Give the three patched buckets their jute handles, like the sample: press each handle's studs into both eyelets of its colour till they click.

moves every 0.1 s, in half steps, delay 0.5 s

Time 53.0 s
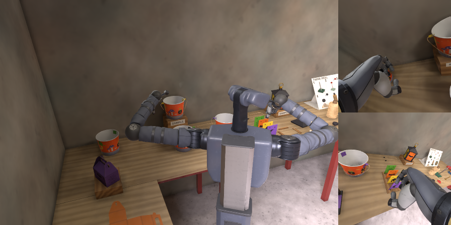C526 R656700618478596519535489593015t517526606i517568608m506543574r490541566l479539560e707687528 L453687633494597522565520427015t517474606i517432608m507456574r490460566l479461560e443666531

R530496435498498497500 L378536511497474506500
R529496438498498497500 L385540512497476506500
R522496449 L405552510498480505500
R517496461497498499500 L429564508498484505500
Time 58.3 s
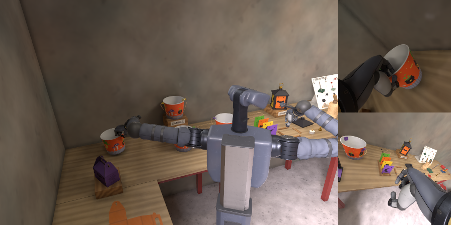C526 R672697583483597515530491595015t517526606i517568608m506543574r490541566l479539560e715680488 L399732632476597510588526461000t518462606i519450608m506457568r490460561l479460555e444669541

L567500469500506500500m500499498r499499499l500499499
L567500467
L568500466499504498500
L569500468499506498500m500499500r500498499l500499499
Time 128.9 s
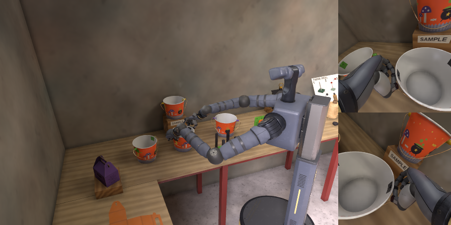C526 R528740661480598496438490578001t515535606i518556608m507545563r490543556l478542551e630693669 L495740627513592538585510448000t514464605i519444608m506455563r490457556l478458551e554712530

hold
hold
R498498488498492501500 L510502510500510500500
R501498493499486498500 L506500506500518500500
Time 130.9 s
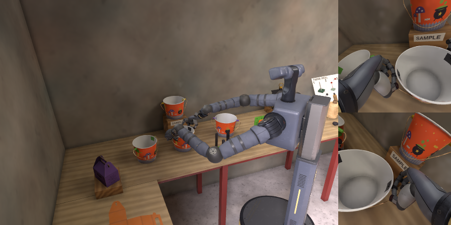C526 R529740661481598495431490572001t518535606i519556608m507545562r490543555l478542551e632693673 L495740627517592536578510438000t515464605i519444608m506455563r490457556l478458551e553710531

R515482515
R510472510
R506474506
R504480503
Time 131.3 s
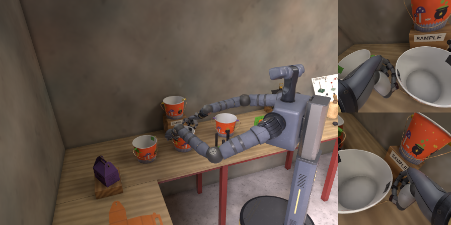C526 R529740662481598495431490572001t518535605i519556608m507545563r490543555l478542551e633693674 L495740627516592536579510440000t514464605i519444608m506455563r490457556l478458551e553711530

hold
hold
R500500500
Rt500507497
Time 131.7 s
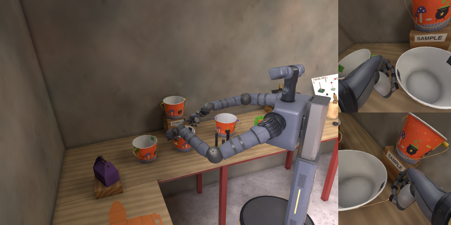C526 R532736665481598495431490572001t518535605i519556608m507545563r490543555l478542551e635692677 L495740627516592536580510441000t514464605i519444608m506455563r490457556l478458551e553711530

hold
hold
hold
hold
hold
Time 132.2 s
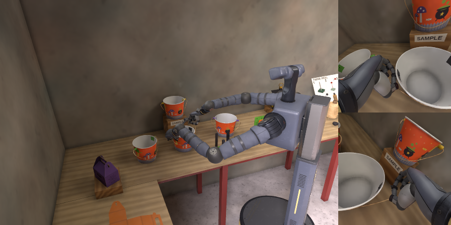C526 R533734665481598495431490572001t518535605i519556608m507545563r490543555l478542551e636690678 L495740627516592537580510441000t514464605i519444608m506455563r490457556l478458551e553711530

R500508496501502497500
R500516491504504495500
R498520488506506494500
R498520488506506494500
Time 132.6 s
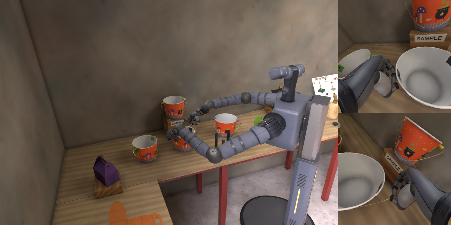C526 R533734665481598495431490572001t517535606i519556608m507545563r490543555l478542551e636690678 L495740627516592537580510441000t514464605i519444608m506455563r490457556l478458551e553711530

R497518486504506495500
R494512490503504498500
R491506489502502499500
R492504491
R492502491
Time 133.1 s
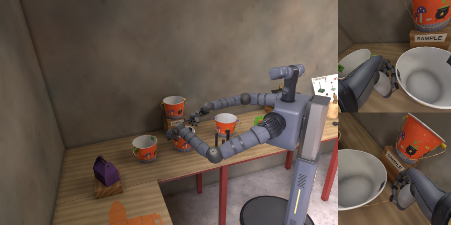C526 R532736664483599498433490573001t517535606i519556608m507545563r490543555l478542551e634691675 L495740627516592537580510441000t514464605i519444608m506455563r490457556l478458551e553711530

R492500493
R493498492500504500500 L502500503
R492498491500506500500t500508496i501490494 L506500506
R491500489500506500500t501510495i501489493 L509500509
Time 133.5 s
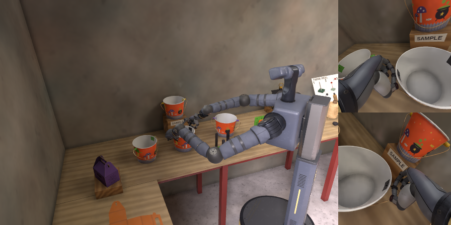C526 R531739662486599501435490575001t517535606i519556608m507545563r490543555l478542551e631692671 L495740627516592537580510441000t514464605i519444608m506455563r490457556l478458551e553711530

R491500489498508501500t502511494i502487492 L510500510
Rt504513493i503485490 L511500512
Rt505515492i504484489
Rt506516491i503483488
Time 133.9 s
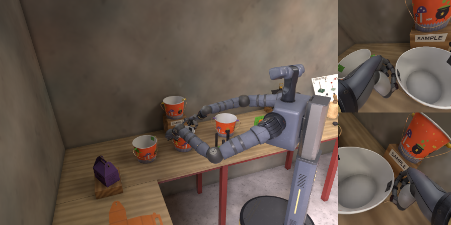C526 R530740660486599501436490576001t516535606i519556608m507545563r490543555l478542551e629692668 L495740627515592536580510441000t514464605i519444608m506455563r490457556l478458551e553711530

hold
hold
R494500490500504500500t507516491 L510502510502494499500
R493500488501510502500 L512502509502488499500
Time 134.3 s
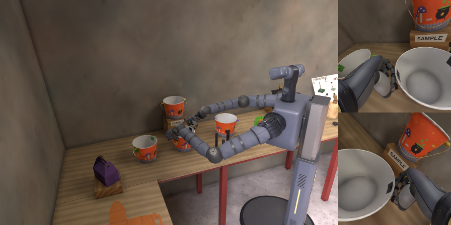C526 R529740660486599501440490579000t513535605i519556608m507545563r490543555l478542551e628692666 L495740627515592537581510442000t513464605i519444608m506455563r490457556l478458551e553711530

R492498486499512503500 L513500511502488499500
R493500483498508501500 L511500512500492500500
R494500485 L512500514500496500500
hold
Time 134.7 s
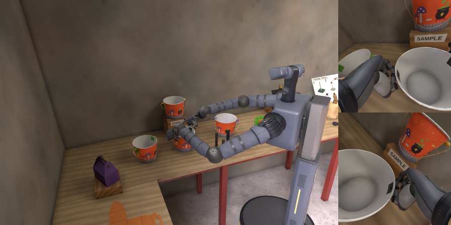C526 R529740660486599501440490579000t512536605i519556608m507545563r490543555l478542551e628692666 L495740627515592537581510442000t513464605i519444608m506455563r490457556l478458551e553711530

hold
hold
R494498485498506501500 L511502512500500500500
R495498487498512501500 L511502512502498499500
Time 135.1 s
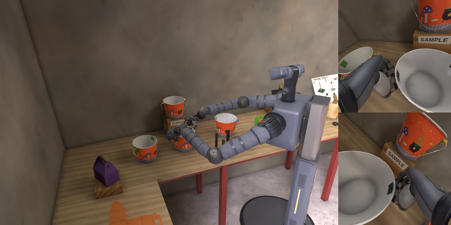C526 R528740659485599502447490584000t512536605i519556608m507545563r490543555l478542551e626692663 L495740627512591538586510449000t512464604i519444608m506455563r490457556l478458551e553711529

R495498487499512503500t509516491 L513502511502498499500
R495498487499510503500 L513500511500498500500
L511500512
hold
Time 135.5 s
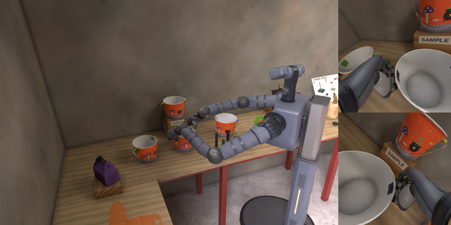C526 R528740659485599502448490585000t512536605i519556608m507545563r490543555l478542551e626692663 L495740628512591539586510451000t512464604i519444608m506455563r490457556l478458551e553712529

hold
R494498485500502500500
R494498485500504500500 L514500513501500502500
R491498484500504500500
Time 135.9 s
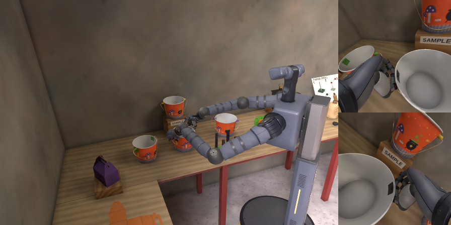C526 R528740659485599503456490589000t512536605i519556608m507545563r490543555l478542551e625692660 L496740627511591539588509453000t511464604i519444608m506455563r490457556l478458551e554712529

R491498484498502501500 L515500515502500499500t508485492
R492498482498502501500 L514500517502498499500
R492498482498502501500
L516500516
hold
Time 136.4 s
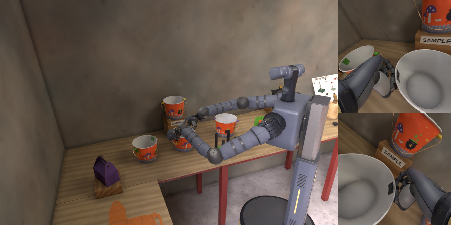C526 R528740659485599504458490590000t512536605i519556608m507545563r490543555l478542551e624692659 L495740627511591539588510454000t511463604i519444608m506455563r490457556l478458551e554712529

hold
L517500518
R491498480 L519500517500504500500
R488498479500496500500 L520500519
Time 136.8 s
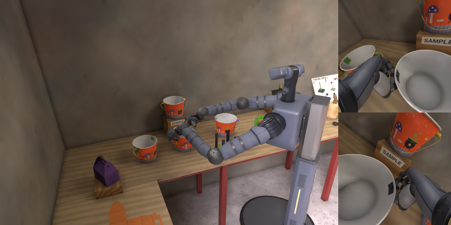C526 R528740659485599504461491592000t512536605i519556608m507545563r490543555l478542551e624692657 L495740628510591540589510456000t511463604i519444608m506455563r490457556l478458551e554712529

L518500520500504500500
R490496478501494502500 L519500521
Re491490489
R490498478
Rt508515491
R491498480
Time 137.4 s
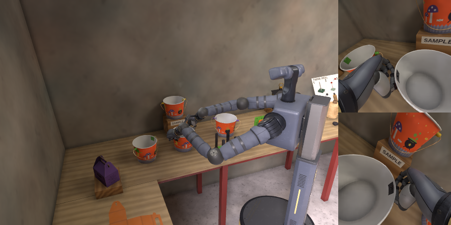C526 R528740659485599504461491592000t511536605i519556608m507545563r490543555l478542551e623692657 L496740627510591540589509456000t511463604i519444608m506455563r490457556l478458551e554712529

hold
R492498482499498498500 L520500519500506500500
R494498485499492498500 L516500516500508500500
R498496488500486500500 L511500512501508502500
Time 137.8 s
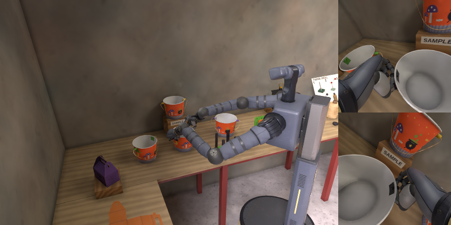C526 R528740659484599504460490591000t511536605i519556608m507545563r490543555l478542551e623691657 L496740628510591539589509455000t511463604i519444608m506455563r490457556l478458551e554712529

R500496491502484499500 L509500511501510502500
R501496493502484499500 L507500508500510500500
R502498495502482499500 L504500503500508500500
R503498498502484499500 L501500502499508503500
R502498499502490499500 L501498502
